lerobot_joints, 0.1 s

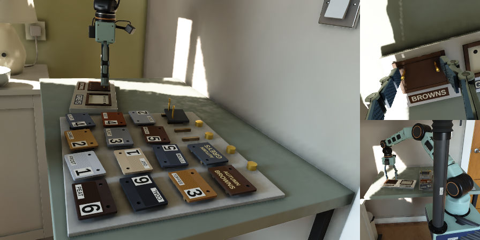R joints -31 44 15 68 -11 69 63, 500 389 52, 0 0 -100, -29 -96 0, 76. Torso joints 261. Base. Camera 195 -588 319, 50 78 -37, 86 -50 11
{"j1.pos": -31.0, "j2.pos": 44.0, "j3.pos": 15.1, "j4.pos": 68.5, "j5.pos": -11.3, "j6.pos": 68.7, "j7.pos": 62.8, "grip.pos": 55, "t1.pos": 261.0, "forward.pos": 0.0, "left.pos": 0.0, "turn_left.pos": 0.0}

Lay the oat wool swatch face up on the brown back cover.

{"j1.pos": -31.1, "j2.pos": 43.0, "j3.pos": 15.2, "j4.pos": 67.0, "j5.pos": -10.9, "j6.pos": 71.1, "j7.pos": 62.5, "grip.pos": 55, "t1.pos": 261.1, "forward.pos": 0.0, "left.pos": 0.0, "turn_left.pos": 0.0}
